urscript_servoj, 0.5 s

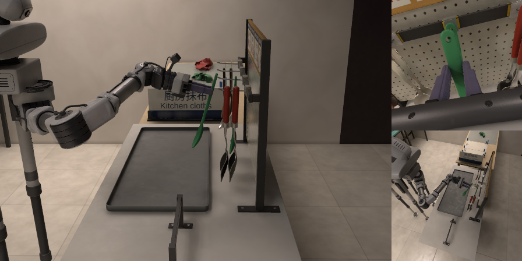R joints 59 96 -71 125 34 -74 -107, 828 24 324, 97 -1 -24, -1 -100 1, 21. Torso joints 618. Base. Camera 841 -1394 686, -4 94 -34, 100 4 -1
servoj([1.0238, 1.6735, -1.2450, 2.1826, 0.6013, -1.2881, -1.8744])
rq_move(206)
set_torso([0.618])
set_base([0.000, 0.000, 0.0000])

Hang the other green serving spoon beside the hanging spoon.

servoj([0.9945, 1.5999, -1.3319, 2.1464, 0.3406, -1.2134, -1.8146])
rq_move(255)
